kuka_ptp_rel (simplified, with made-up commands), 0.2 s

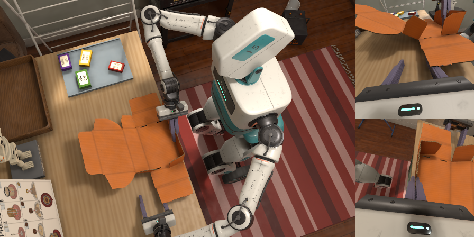R joints 89 35 -105 125 -110 38 5, 352 53 48, 9 63 -77, 99 -1 11, 3. L joints 72 51 -94 53 -26 78 -107, 529 257 25, 0 -87 -50, -100 0 0, 75. Torso joints 280. Base. Camera 547 502 1588, -14 -32 -93, -95 32 4

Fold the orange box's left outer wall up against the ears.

R: PTP_REL {A1 1.21, A2 -3.00, A3 -1.59, A4 -1.32, A5 -0.61, A6 1.81, A7 2.03}
R: GRIP(0.0)
L: PTP_REL {A1 -0.04, A2 0.16, A3 -0.03, A4 1.80, A5 -0.16, A6 -1.50, A7 0.69}
SET_torso({t1 1.9})
